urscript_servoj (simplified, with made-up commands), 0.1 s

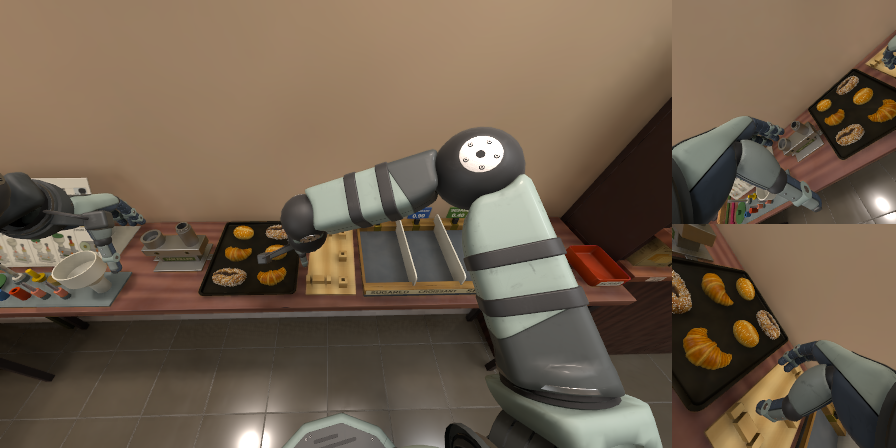R joints 123 8 61 104 63 11 5, 520 -23 93, 0 -1 -100, 100 -1 0, 53, tips 12 7 105, 20 72 105, 5 72 106, -8 34 56. L joints 158 50 56 116 74 -13 -28, 458 252 280, 0 1 -100, -100 0 0, 81, tips 13 10 103, 18 -89 104, 3 -89 105, -11 -90 102. Torso joints 596. Base. Camera 133 -17 581, 68 -16 -71, -23 -97 0
right: servoj([2.1386, 0.1333, 1.0596, 1.8077, 1.0914, 0.1987, 0.0867])
right: rq_move(89)
right: set_thumb([0.012, 0.007, 0.105])
right: set_index([0.020, 0.072, 0.105])
right: set_middle([0.005, 0.072, 0.106])
right: set_ring([-0.008, 0.034, 0.056])
left: servoj([2.7619, 0.8691, 0.9855, 2.0327, 1.2885, -0.2335, -0.4809])
left: rq_move(0)
left: set_thumb([0.013, 0.010, 0.103])
left: set_index([0.018, -0.089, 0.104])
left: set_middle([0.003, -0.089, 0.105])
left: set_ring([-0.011, -0.090, 0.102])
set_torso([0.596])
set_base([0.000, 0.000, 0.0000])

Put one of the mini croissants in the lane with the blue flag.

right: servoj([2.1177, -0.0159, 1.0914, 1.7278, 1.1042, 0.1790, 0.1486])
right: rq_move(88)
right: set_thumb([0.013, 0.007, 0.105])
right: set_ring([-0.008, 0.034, 0.055])
